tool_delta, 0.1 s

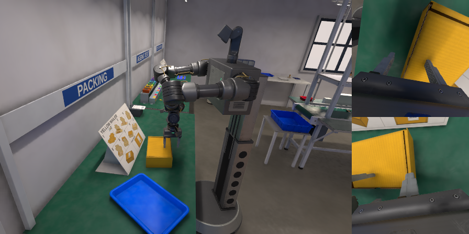R -19 669 1172, -32 92 -22, -20 16 97, 0. L 24 688 1046, 0 100 0, -99 0 -17, 75. Base. Camera 774, 3 42 91, 100 -8 0

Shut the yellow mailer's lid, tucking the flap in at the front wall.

R502512497501500503500 L499502490500500500500 B500500500
